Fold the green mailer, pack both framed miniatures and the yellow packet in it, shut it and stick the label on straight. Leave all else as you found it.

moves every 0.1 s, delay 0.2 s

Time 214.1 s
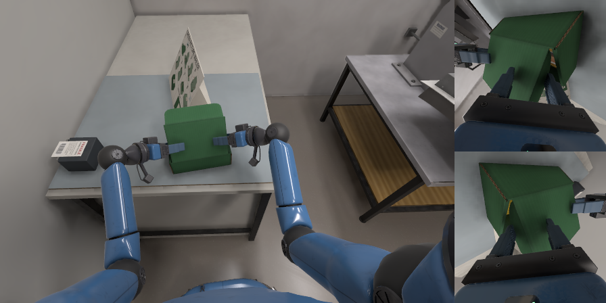C553 R493658382423554535439453437064e546647284 L453658375562553558422548540063e436649265

R499502501495500499500 L500502501495500499500
hold
hold
R503500500500499500500 L497500499
R506500501 L493499499502501500495
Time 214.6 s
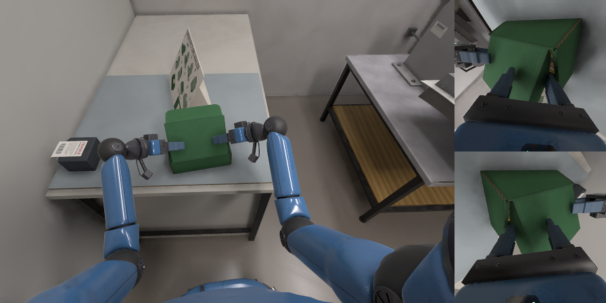C553 R492660383424559529437447442064e545645289 L452659376563558552423553534063e434647271

L490493503511503499500
R501500501500500500497 L489486508520505498489
L490481511516508495500
R500500500500500500490 L492479513507510493483
L495484512503511492500
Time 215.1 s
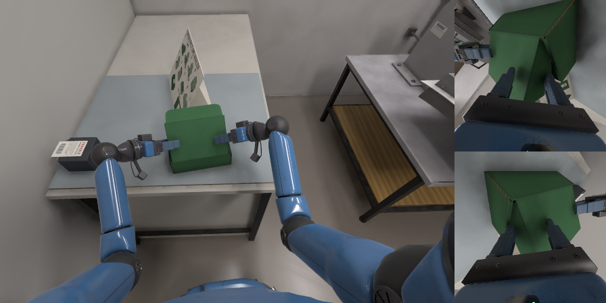C553 R494659383424559528438447442064e546645290 L448656378567546558426547548055e433648269

R501499502502500501495 L497491509502511492500
R503493506511497505500 L499495505501507495500
R504486511518493509497
R504481513513490511500
R503479515504489510486
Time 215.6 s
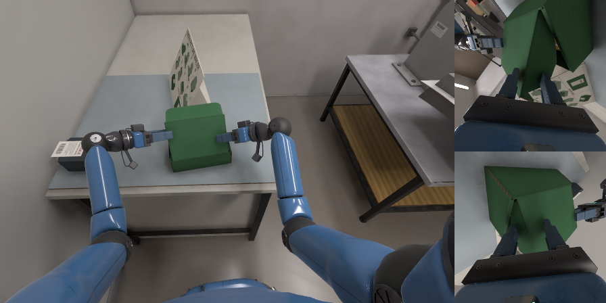C553 R495658385420552531442451434054e547645288 L446649382581535547441553562045e427642280

R500484513499489509500
R499491511498490507500 L501501502499500500500
R498500507495493504500 L501504503496500499500
R498506504492497500500 L500508503493500498500
R498510503489500498500 L500511503490500498500
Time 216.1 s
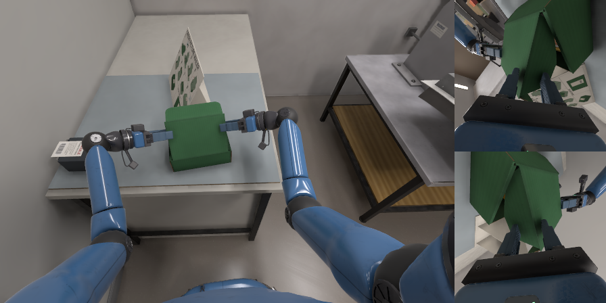C553 R496650392408536517465447423045e549638301 L446650382581535547441553561045e427642280

R499511503488500498500 L500512503487500498500
R505510504491500498500 L500512504487501498500
R514507504494500498500 L499511504488501498500
R525503505 L500509503490500499500
R531500504498501498540 L501506502493499499500
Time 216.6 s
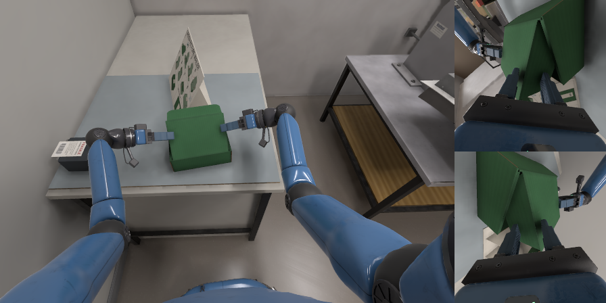C553 R497655394409540509464435433045e550633308 L446656385583541539444567549045e425638286

R521495493491506493500
R507490482484513488500
R499489474480517484500 L500500499
R498487470478518482500
R496489471477520483500
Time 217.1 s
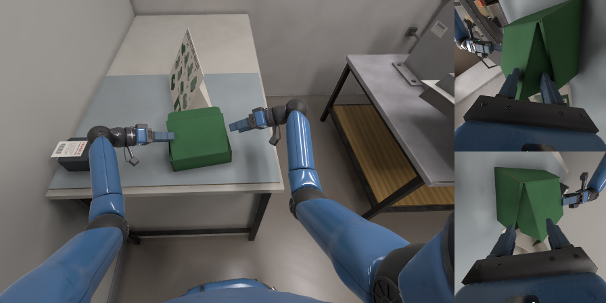C553 R506653390417554512448430452070e552635305 L446658385583543536445572542045e424636289

R492493474478521484500
R485498478483525486500
R478503483489530489500
R473507486494533491500
R470509488495534492500
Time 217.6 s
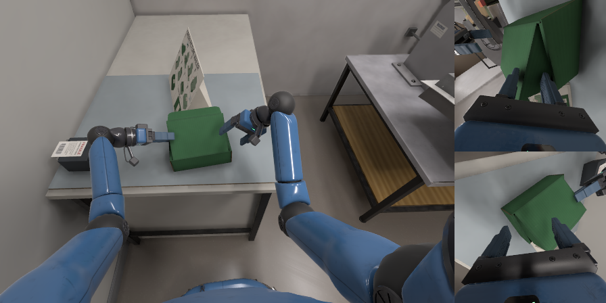C553 R501649376443580518419441507085e545640297 L446658385583543536445572542045e424636289

R470510489497534495500
R470509490500534500500
R469508490504533505500
R470507491508533509500
R471507492510532511500
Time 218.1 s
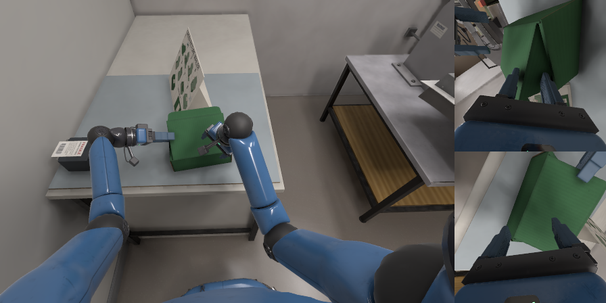C553 R485654370469585542437449558085e534645285 L446658385583543536445572542045e424636289

R472507493510532511500
R477510498508526509500
R483514505505516506500
R490517512503508503500
R494519517501503501500
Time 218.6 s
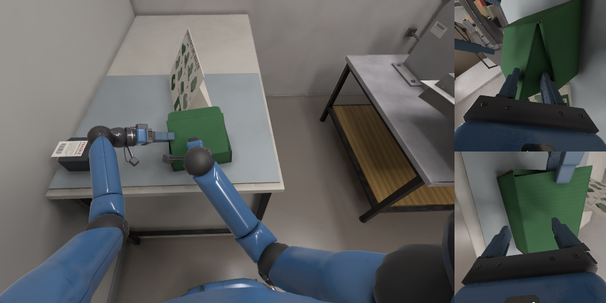C553 R471659367486572568483431570085e529648274 L446658385583543536445572542045e424636289

R498515515502501501500
R499507508505500502500
R500502502506499501500
hold
hold
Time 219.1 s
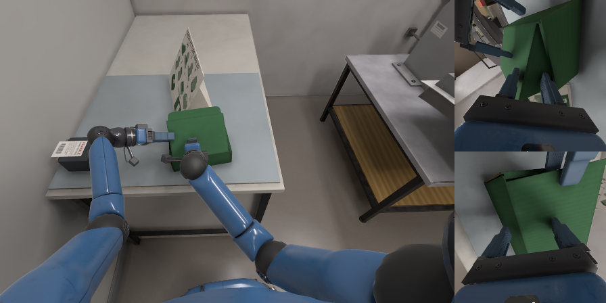C553 R468666374487568573489426567085e527647274 L446658385583543536445572542045e424636289

hold
R500499500
R502494502
R503489505500499500500
R502497506499499500500
R500508506 L499499501
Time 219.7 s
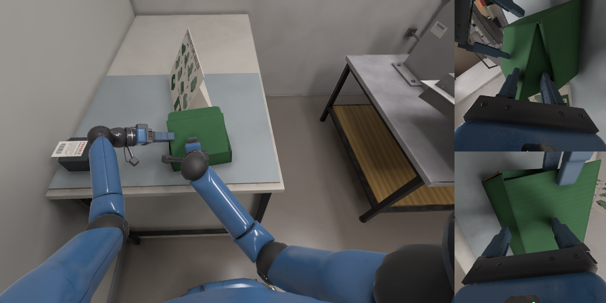C553 R469665374487566574488425565085e528648274 L446658385583543536445572542045e424636289

R499508504499500500500 L493496502504500501500
L485493502508499502500
L476497500504499501500
L471499500498499501460
L477489511494495504460
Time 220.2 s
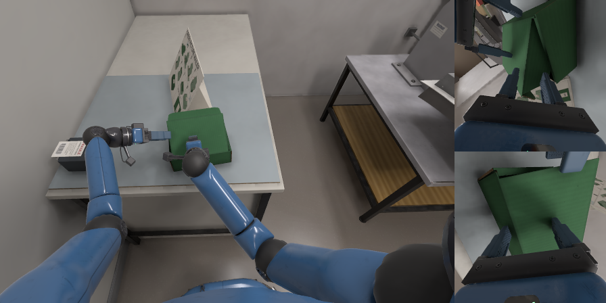C553 R468666376486567573488426566085e527647276 L441656386582542539443568547045e423636289

L486477524492491509460
L492471528492490512460
L494472527494490512471
L498480527496491512500
L504489529497492511500
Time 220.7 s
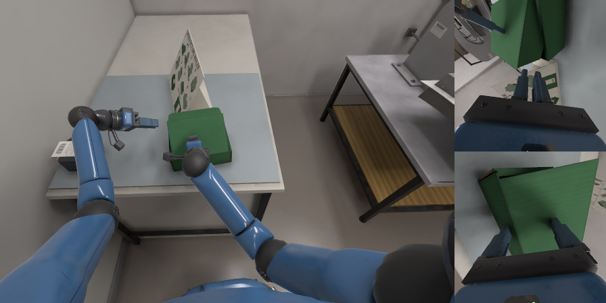C553 R469666376486567573488426566085e527647276 L432647395570557543429564531007e420629296

L511498534497491512500
L515505537497490513500
L518508535497491512500
L518509529497491511500
L520513519497491511500
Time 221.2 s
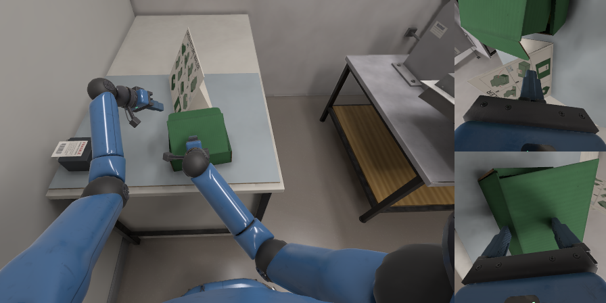C553 R469666376486567573488426566085e528647276 L437644413547573549413547514000e426620307

L522516510497492511500
L521518503497493510500
L518516499498494508500
L511510498
L504503500500499501500
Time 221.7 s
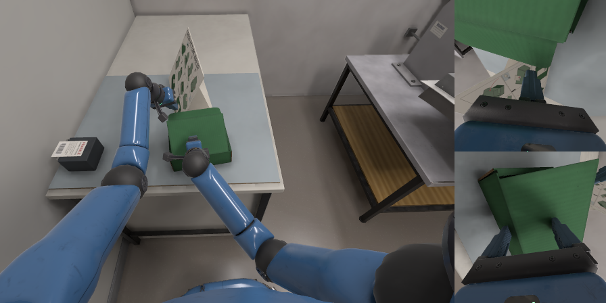C553 R468666376486567573488426566085e527647276 L448651420525583550404529498000e437616312

hold
hold
R500501500500500500500 L501506495501500501500
R500501500501500500500 L503512489502500501500
L504516487496501499500
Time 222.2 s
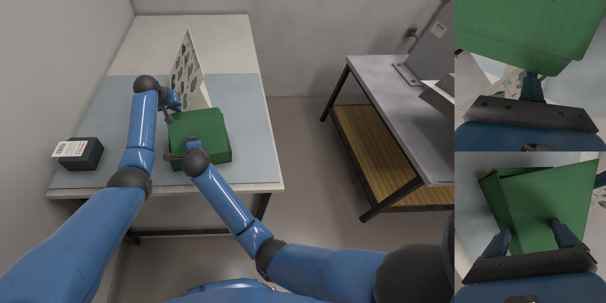C553 R469666376486567573488426566085e528647276 L450653420522584550404527496000e440617311

L503516488488501497500
R500502501 L502515487484500497500
L502514484482500497500
L502509482483500497500
L501503482486500497500
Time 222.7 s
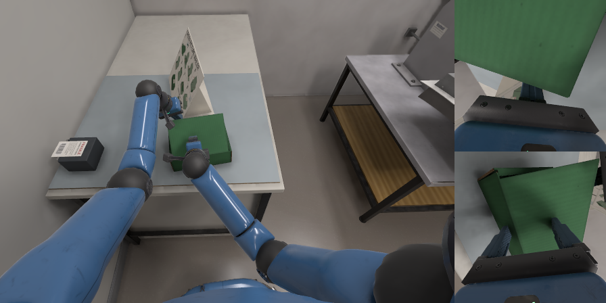C553 R469666376486566574488425565085e528647275 L451662413524590536405529492000e440617311

L501501484489500497500
L501500488492500498500
R500503502497500499500 L500501493
R500504503494500499500 L500504497498500500500
R500506503493500499500 L499506499498500500500
